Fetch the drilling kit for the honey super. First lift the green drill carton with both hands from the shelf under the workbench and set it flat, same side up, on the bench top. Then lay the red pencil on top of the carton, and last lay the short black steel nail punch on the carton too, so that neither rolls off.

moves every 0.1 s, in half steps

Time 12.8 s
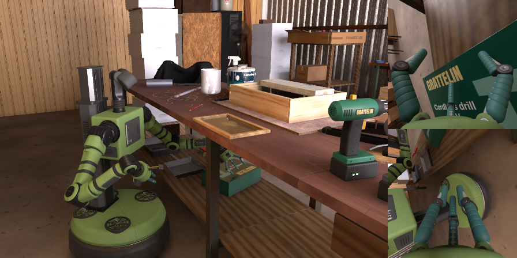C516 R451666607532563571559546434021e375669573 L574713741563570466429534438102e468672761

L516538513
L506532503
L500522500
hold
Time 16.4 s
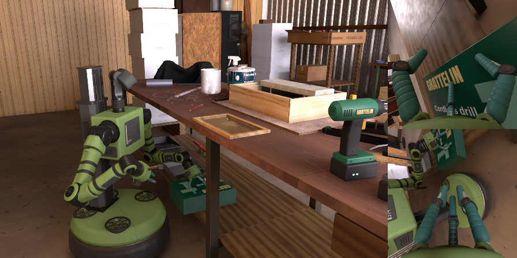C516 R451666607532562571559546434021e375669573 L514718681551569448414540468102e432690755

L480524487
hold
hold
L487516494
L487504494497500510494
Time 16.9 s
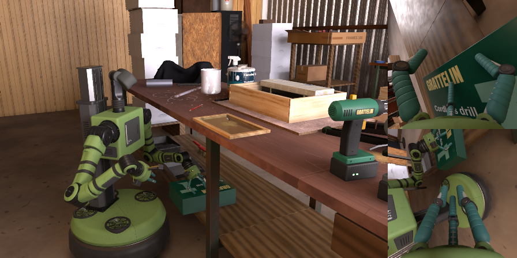C516 R451666607532562571559546434021e375669573 L514718680551569448414540469102e432690754

R504500501 L490486498497500506500
R505500505 L493464503497500504490
R516502517498502502500 L496448514498498502494
R529502533 L494442525498498502489
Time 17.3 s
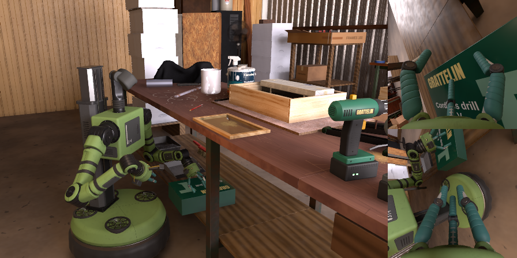C516 R452666608532563571559546433021e376669573 L512713681549569447413538469090e433690755

R549504552498504502500 L488456539497496506500
R566506569496504501500 L482472550497496510490
R578510583496506501500e590514508 L479484561494494513500
R587512590496506501500e604520520 L476492567494494515489
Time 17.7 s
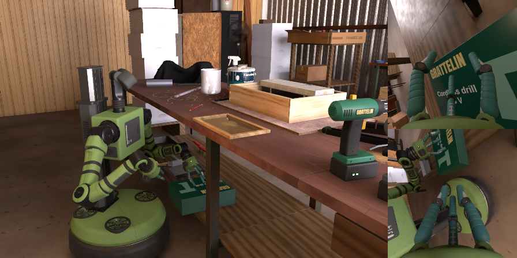C516 R462667619532565569557545431021e387669572 L510707689547571447412533466071e431687762

R591516593496506501500e610526533 L475496571491492517500e465476547
R595520591 L475498571491490517488
R596528589496504497500 L475500573491490517500
R596534587497504495500 L476504575489490517487
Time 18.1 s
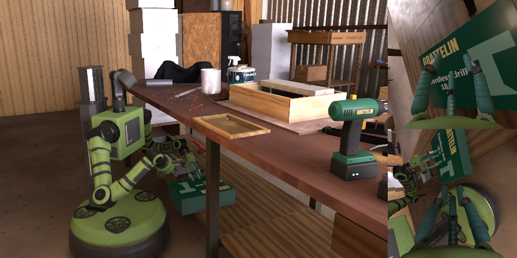C516 R478670634533567567555544429021e405673578 L505706701543572446411522459049e425683770

R594540585499504494500 L476506575487490516500
R595546583499504492500 L478508578487488516487
R593554579500504490500 L478510578485488516500
R594562573500502488500 L480514580485486516495
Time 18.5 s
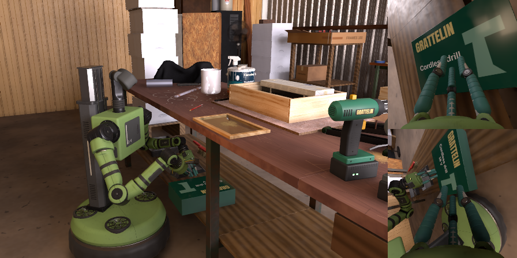C516 R492677647536566566555542428021e418677589 L502707713540572444412512453026e417677778

R593568567500502486500 L482516580483486516500
R590576560500500484500e530520569 L482520578481486517500
R587584554501500482500 L484522578479484517500e461486504
R584592547503500478500 L486526577477484517500
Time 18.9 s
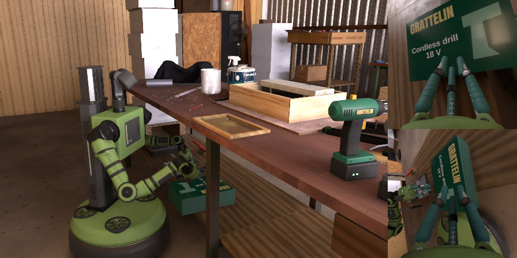C516 R510690659542562566559537428021e424679600 L498710728537570438417496445022e409672781

R579600538504498476500 L489528575476484514500
R574606531502498474500 L491530573476486514500
R565600524502498474500 L492528566478486513500
R554592516502500476500 L494526556480488513500
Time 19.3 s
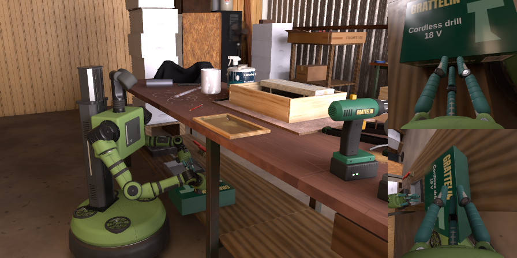C516 R523707665549555568565530430021e428681609 L496715741537563432423480439022e406672780

R539570510501500480500 L496522542484490510500
R526552504500500486500 L498516528489494506500
R514528502 L500508516
R506514501 L499504506
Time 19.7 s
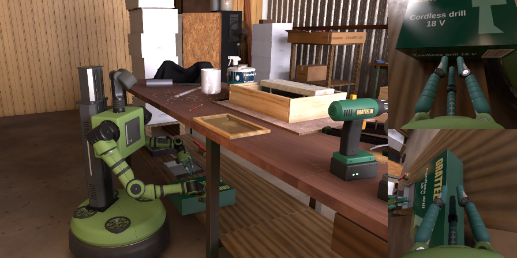C516 R529717667553549569568524431021e430681614 L496718747537560429427472438022e406673780

hold
hold
L500500500
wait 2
R498514502 L503514496
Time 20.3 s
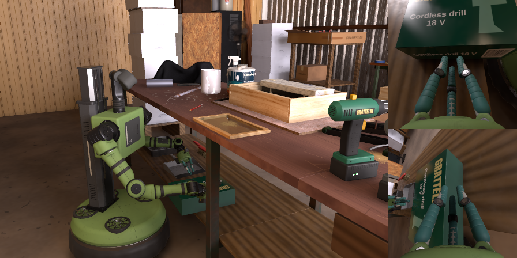C516 R529717667553549569568523430021e430681614 L496718747537560429427472438022e406672780

R495532505 L503532490498500502500
R493556509500502498500 L507554481
R490570513 L510568475
R489568519 L511568469
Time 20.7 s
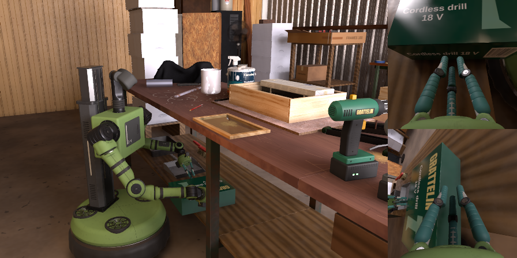C516 R528725668554549568568523430021e430682617 L497726744537559428427471438022e408675777

R488556523 L511558467
R486538528 L513538468500500500500
R485522530 L513520468
R485510530 L513508470
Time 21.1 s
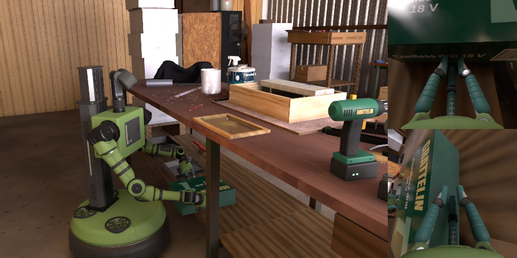C516 R525733673554549568568523430021e429683621 L499734739537559428427470438022e411679774

R490502529 L510502471
R488500528 L510500473
R487502534 L510502471
R485502534 L510502471
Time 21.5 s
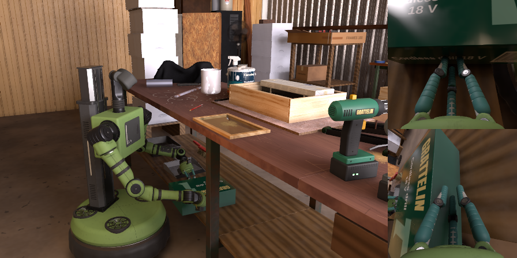C516 R525733673557549566566521428021e428684622 L500734737537560429427471438022e412679773

hold
hold
hold
R485496534 L508496475
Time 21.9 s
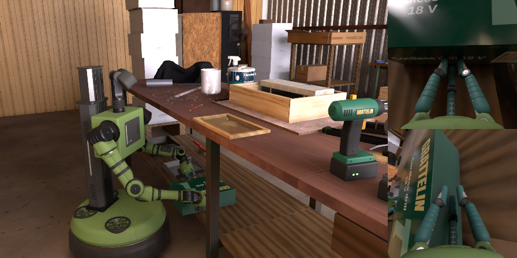C516 R525733673557549565565521427021e427684622 L500734737537560429427471438022e412680773

R485490534 L508490475
R483476534e491506509 L506476475e501504494
R479464531506494503500e484508502 L504462474496502499500
R466458523 L495456467496504499500
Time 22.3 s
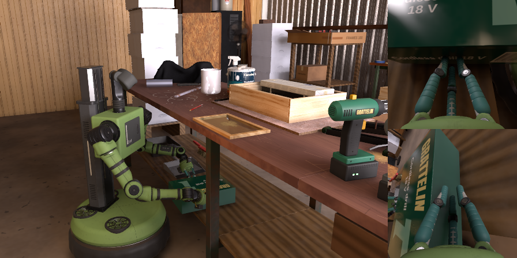C516 R525729673558550565565520427021e426685621 L499730737536561429427471438022e411679774

R452462509506498503500 L485460455496506499500
R434470492506500503500 L473468441494510499500
R420480478506502501500 L462476428494512497500
R410488466508504501500 L454482416494514497500
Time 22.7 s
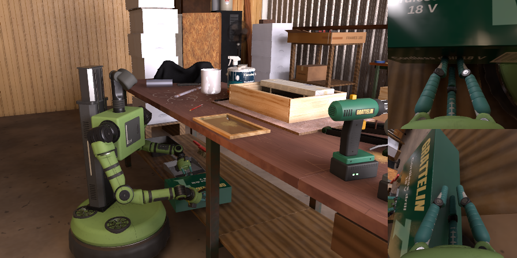C516 R516725666561550562561520423021e415689614 L494726731533561428424471441022e407677775

R405490461508504501500 L449486411494514499500
R403492457508504503500 L447488407494514499500
R404492455506504503500 L446488403496514499500
R406492453506504503500e400498463 L446486401496514499500e474508474
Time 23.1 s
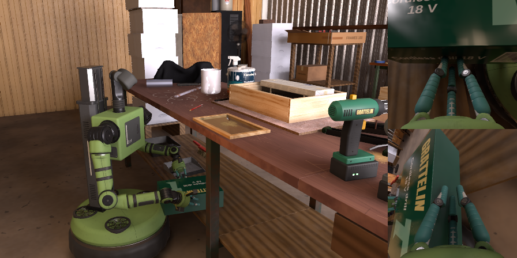C516 R501723652565550557555520419021e398691605 L484725719527561426420471447022e401676773

R406490451506504501500 L447484399494514499500
R408488452508504501500 L447484397494514499500
R410488450508504503500 L447484395494512499500
R413486448508504503500 L447480393494512499500
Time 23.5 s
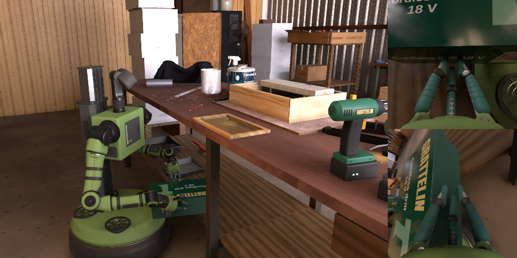C516 R487722638569549552550520415021e381688598 L475723705522561424417471453022e396677770

R415486447508504503500 L448480391494512501500
R417486447508502501500 L450478389494512501500
R419484445508502501500 L450476387494512501500e485522451
R422482444508502501500 L450474387494512499500e484524443
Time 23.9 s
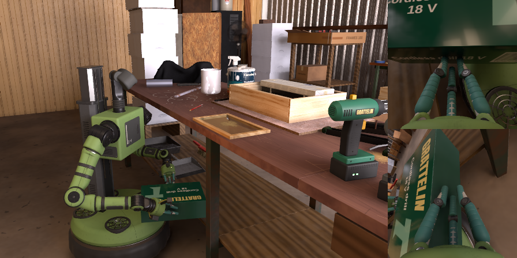C516 R474719623573549548544520413021e366679588 L466721691517561423414471458022e393678765

R422480442508502503500 L451474385494510499500
R424480440508502503500 L451472383494510501500
R426480440506502503500e439436475 L451470381494510501500
R430480439506500503500e441446491 L454468380494510501500
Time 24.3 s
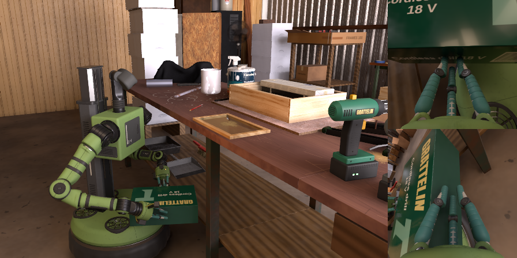C516 R463716609575549544540520410021e354666580 L459718677513561422412471462022e390681756

R432478439506500501500 L454468380494510499500
R435476437508498501500 L456466378492508499500
R437476438508498501500 L456468378492508501500
R444476445508498501500 L461468385494508501500
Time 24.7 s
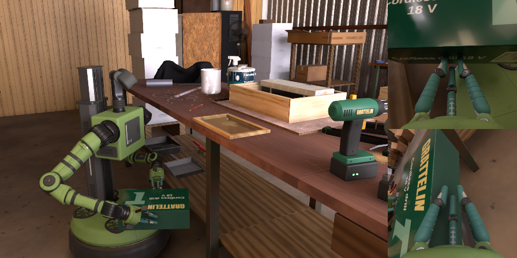C516 R452712591577549540535520408021e345659582 L450713659510561421410471467022e388683745

R450478456 L465470396
R463484476508496501500 L472474415494506501500e492504434
R473488494 L480480434e494502448
R484494512 L489486452
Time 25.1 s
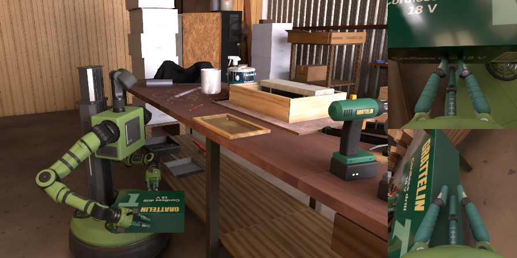C516 R446709581578549538532520408021e340656584 L446710649507561421409471469022e386684736

L493490465
hold
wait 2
R499496534 L498488475
R499488534e502490500 L498480475e502488486
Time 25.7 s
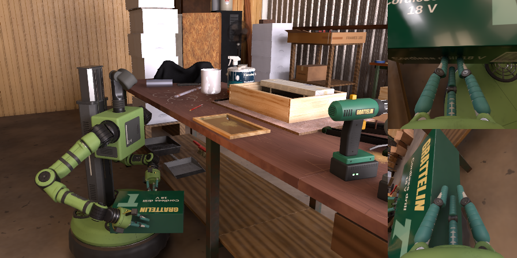C516 R445708580578549538532520408021e340656584 L446710648507561421409471470022e386684735

R499476534e504478501 L498468475e502476486
R499464534e504466501 L498456475e502462486
R499454536e502456500 L498446475e502456486
R499442534e500448498 L498436475e502452484
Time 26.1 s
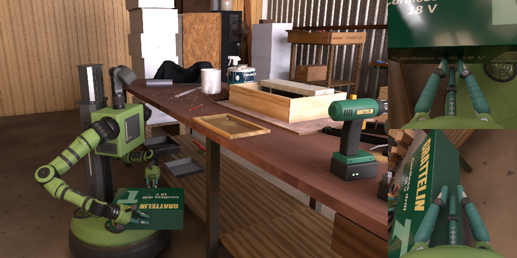C516 R445703580578549538532520408021e340651584 L446704648507561421409471470022e386679735

R499436534e500444498 L498430475e502450484
R499436534e500444498 L498430475e502450484
R499442536e502448498 L498436475e502450484
R499446536e502450498 L498440475e502450486
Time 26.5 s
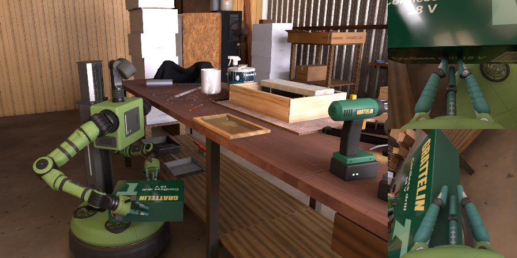C516 R445692580578549538532520407021e340641584 L446693648507561421409471470022e386670734

R499452534e504452501 L498444475e502450486
R499450534e504452501 L498444475e502448486
R499448536e504450501 L498442475e502448486
R499444536e502448498 L498440475e502448486
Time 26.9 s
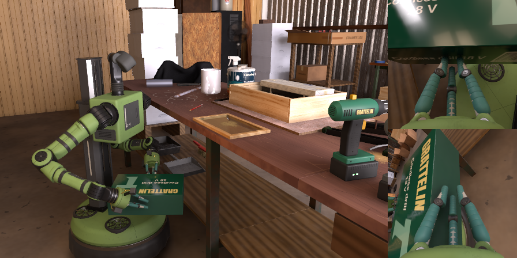C516 R445683580578549538532520407021e340632584 L446685648507561421409471470022e386660734

R499446536e502450498 L498440475e502448486
R499448536e502450498 L498440475e502448486
R499446536e502450498 L498440475e500448486
R499448536e502450498 L498442475e502448486
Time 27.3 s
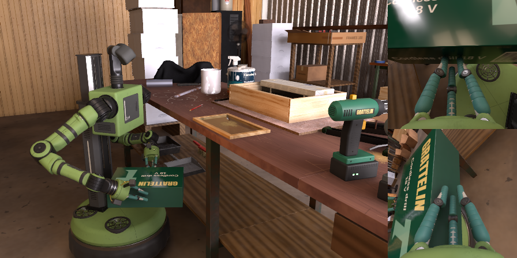C516 R445674580578549538532520407021e340622584 L446675648507561421409471470022e386651734

R499448536e502450498 L498442475e502448486
R499448536e504450499 L498442475e502448488
R499446534e502450498 L498440475e502448486
R499446534e502450498 L498440475e502448486
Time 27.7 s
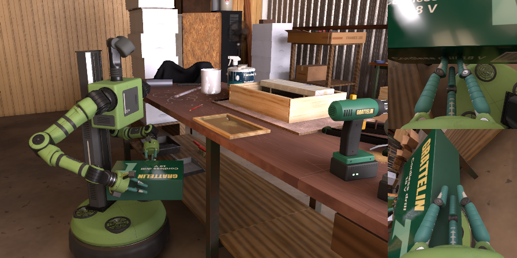C516 R445665580578549538532520407021e340613584 L446666648507561421409471470022e386642734

R499448534e502450498 L498440475e500448486
R499446536e502450498 L498440475e500448486
R499448536e502450500 L497442477e500448488
R499448536e502450500 L497444477e502448488
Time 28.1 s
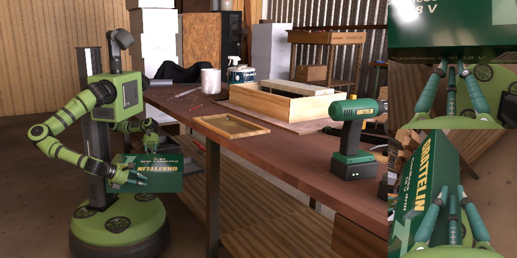C516 R445655580578549538532520407021e340604584 L446657648507561421409471470022e386633734

R499452536e504452501 L498446475e502448488
R499458534e506456501 L498452475e502448490
R499468534e506466501 L498462475e502458490
R499480536e504478501 L498474475e502474490
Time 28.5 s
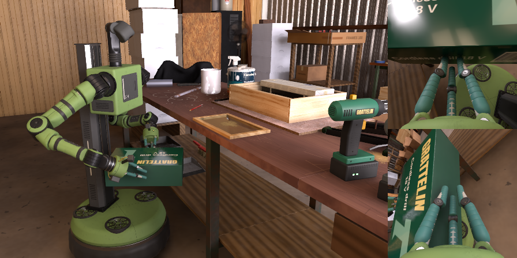C516 R445648580578549538532520408021e340596584 L446649648507561421409471470022e386624734

hold
hold
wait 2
R499494536 L498488475
R499488536e502490500 L498480475e500490486
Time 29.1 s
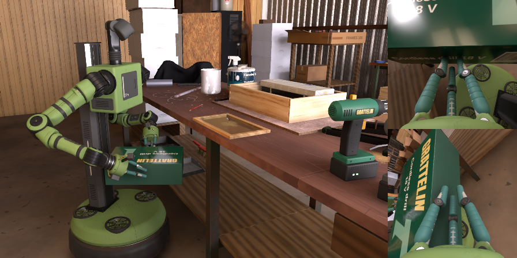C516 R445647580578549538532520407021e340594584 L446648648507561421409471470022e386622735

R499476534e502480500 L498468475e500478486
R499466534e504468501 L496456475e500464486
R499456534e502458500 L498448475e500456486
R499444534e502450498 L498438475e500450486
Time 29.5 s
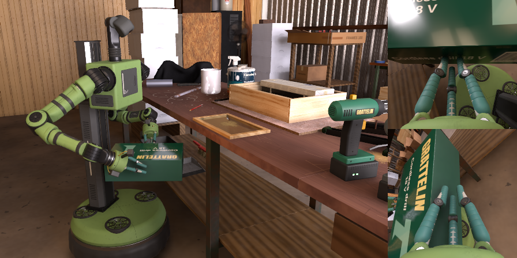C516 R445642580578549538532520408021e340589584 L446643648507561421409471470022e386617735

R499434536e500442498 L498428475e502448484
R499434536e500442498 L498428475e502448484
R499438536e500444498 L498430475e502448484
R499444534e502446498 L498438475e502448484
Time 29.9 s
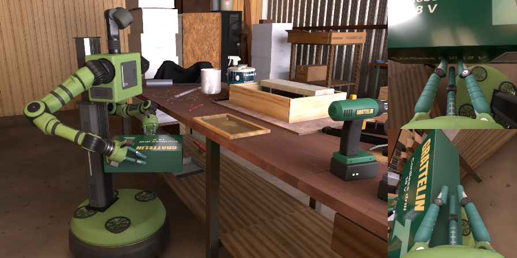C516 R445630580578549538532520407021e340579584 L446632648507561421409471470022e386608734

R499446534e502448498 L498438475e502448486
R499446534e502448498 L498440475e502448486
R499448536e502450500 L498442475e502448488
R499446536e502450500 L497442477e502448488
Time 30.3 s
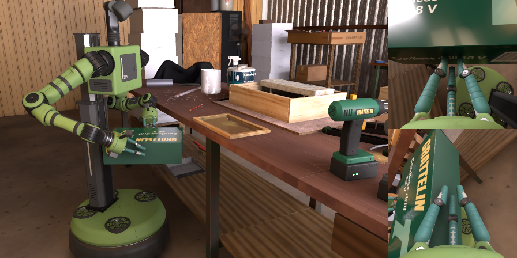C516 R445622580578549538532520407021e340569584 L446623648507561421409471470022e386598734

R499446536e502448500 L497440477e500448486
R499448536e502450498 L498442475e500448486
R499446534e502448498 L496440475e500448486
R499446534e502450498 L496440475e502450486
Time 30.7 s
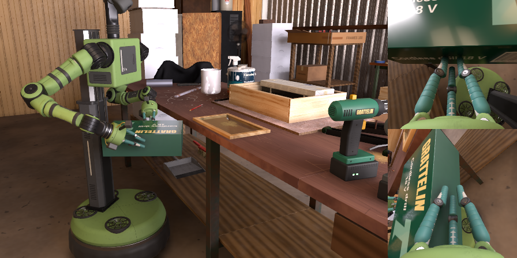C516 R445612580578549538532520407021e340560584 L446613648507561421409471470022e386589734

R499448536e502452500 L498442475e502450486
R499450536e502452500 L497444477e502450486
R499450536e502452500 L497444477e502450486
R499450536e502452498 L498444475e502450488
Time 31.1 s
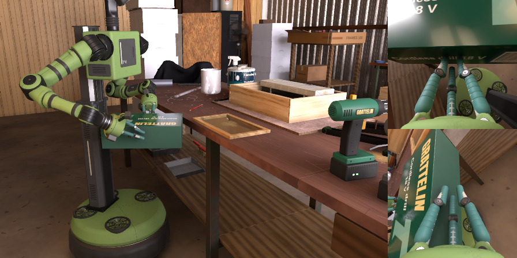C516 R445604580578549538532520407021e340551584 L446605648507561421409471470022e386580734

R499448534e502450498 L498442475e502450486
R499448534e502450498 L498442475e502450488
R499448536e502450500 L498442475e502450486
R499450536e502452500 L498442475e502450488
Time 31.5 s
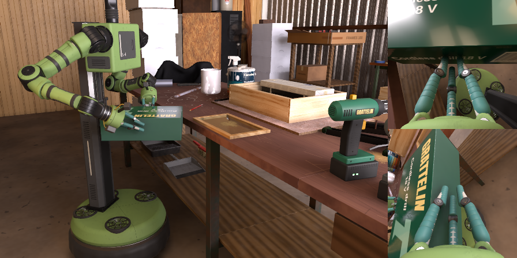C516 R445595580578549538532520407021e340542584 L446596648507561421409471470022e386571734

R499450536e504452501 L498444475e502450488
R499456536e504454501 L496450475e502448490
R497466536e506462501 L496460475e502454490
R497478536e504476501 L497472477e500468488
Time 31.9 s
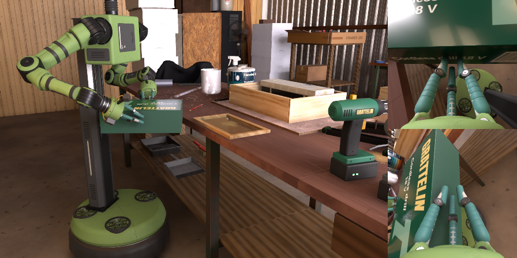C516 R445586580578549538532520407021e340534584 L446587648507561421409471470022e386562735

R499488536 L498482475e500486486
hold
R499498534
L498492475
hold
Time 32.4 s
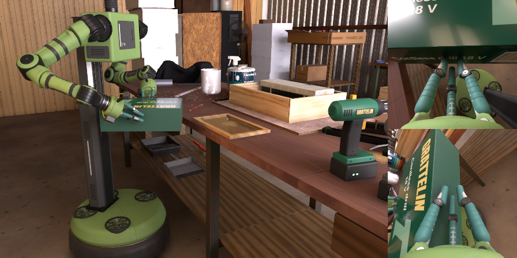C516 R445585580578549538532520408021e340532584 L446586648507561421409471470022e386560735

hold
R508494538 L507488479
R522490542508488501500 L517482482494498501500
R547480548 L538474490494496499500
R567474553506486501500 L555466494
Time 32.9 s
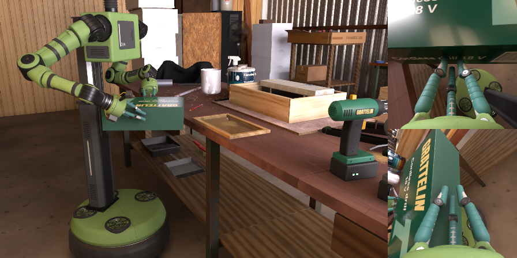C516 R449584581578549539533520408021e342532582 L448585649508561421410471469022e387561734

R586464558506484501500 L573460499494494501500
R594460559506482501500 L581456502494494501500
R600458562508482501500 L584454505494492501500
R598458563508484501500 L584454509496492499500e572526466
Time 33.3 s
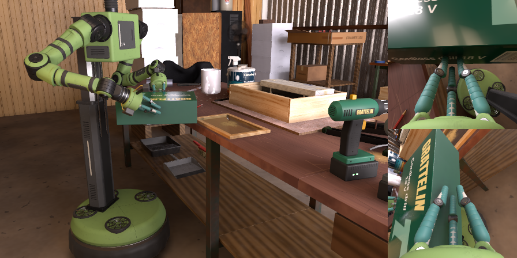C516 R465577585576549542537520409021e354531571 L462579653511561421411471465022e398566732

R595460569508484503500 L581456512496492499500e572522468
R592460573506484503500 L580456518494492499500e571518474
R591462579506482503500 L578458522494492499500
R590464585506482501500 L577460528494490499500
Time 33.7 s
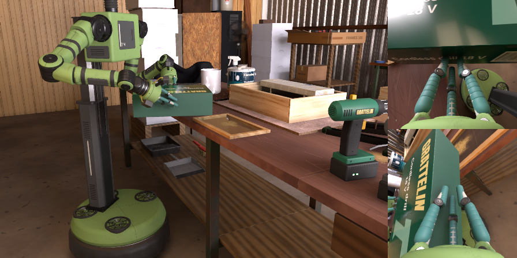C516 R482571592574549546542520412021e371532565 L475572660515561422413471461022e410570729

R587466590506482501500 L574462533494490499500
R585468596506482501500 L569464537496490499500
R582470601506482503500 L564466544496490499500e554504504
R577474609508480503500 L559470549496488499500e545502507
